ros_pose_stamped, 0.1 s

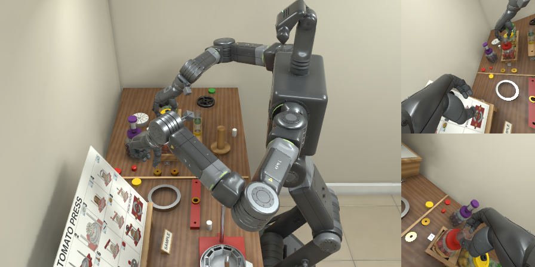R 474 -67 203, 1 3 -100, 97 22 2, 21, tips 17 29 124, 22 67 125, 3 64 125, -10 43 55, -22 42 51. L 419 331 333, 0 0 -100, -82 57 0, 26, tips 14 -26 124, 24 -67 125, 6 -67 125, -10 -40 66, -22 -39 60. Base. Camera 111 1220 1191, 13 -77 -63, -99 -17 0
right_pose: {position: {x: 0.4738, y: -0.0669, z: 0.2027}, orientation: {x: -0.623, y: -0.782, z: -0.013, w: 0.004}}
right_gripper: {position: 0.0212}
right_thumb: {thumb_x: 0.0173, thumb_y: 0.0294, thumb_z: 0.1239}
right_index: {index_x: 0.0219, index_y: 0.0673, index_z: 0.1254}
right_middle: {middle_x: 0.0028, middle_y: 0.0640, middle_z: 0.1251}
right_ring: {ring_x: -0.0100, ring_y: 0.0429, ring_z: 0.0555}
right_little: {little_x: -0.0220, little_y: 0.0420, little_z: 0.0508}
left_pose: {position: {x: 0.4186, y: 0.3310, z: 0.3329}, orientation: {x: 0.465, y: -0.885, z: 0.002, w: 0.001}}
left_gripper: {position: 0.0257}
left_thumb: {thumb_x: 0.0144, thumb_y: -0.0264, thumb_z: 0.1242}
left_index: {index_x: 0.0237, index_y: -0.0669, index_z: 0.1254}
left_middle: {middle_x: 0.0062, middle_y: -0.0672, middle_z: 0.1252}
left_ring: {ring_x: -0.0102, ring_y: -0.0399, ring_z: 0.0659}
left_little: {little_x: -0.0216, little_y: -0.0387, little_z: 0.0595}
base: {forward: 0.0000, left: 0.0000, turn_left: 0.000}

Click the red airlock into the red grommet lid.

right_pose: {position: {x: 0.4739, y: -0.0667, z: 0.2027}, orientation: {x: -0.618, y: -0.786, z: -0.015, w: 0.003}}
right_gripper: {position: 0.0065}
right_thumb: {thumb_x: 0.0217, thumb_y: 0.0771, thumb_z: 0.0966}
right_index: {index_x: 0.0200, index_y: 0.0378, index_z: 0.1129}
right_middle: {middle_x: 0.0052, middle_y: 0.0396, middle_z: 0.1126}
right_ring: {ring_x: -0.0102, ring_y: 0.0428, ring_z: 0.0556}
right_little: {little_x: -0.0217, little_y: 0.0420, little_z: 0.0508}
left_pose: {position: {x: 0.4184, y: 0.3309, z: 0.3329}, orientation: {x: 0.465, y: -0.885, z: 0.001, w: 0.001}}
left_gripper: {position: 0.0262}
left_thumb: {thumb_x: 0.0146, thumb_y: -0.0262, thumb_z: 0.1242}
left_index: {index_x: 0.0237, index_y: -0.0670, index_z: 0.1254}
left_middle: {middle_x: 0.0062, middle_y: -0.0671, middle_z: 0.1253}
left_ring: {ring_x: -0.0102, ring_y: -0.0398, ring_z: 0.0659}
left_little: {little_x: -0.0213, little_y: -0.0387, little_z: 0.0595}
